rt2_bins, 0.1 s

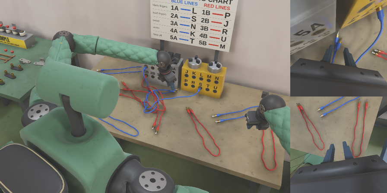R 677 -333 177, 32 27 -91, 64 -76 0, 27. L 824 185 57, 26 -12 -96, -42 -91 0, 34. Base. Camera -256 -527 1076, 58 49 -65, 62 -78 -3

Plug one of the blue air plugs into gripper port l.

0 128 128 128 128 128 128 193 129 128 124 128 128 128 176 128 128 128
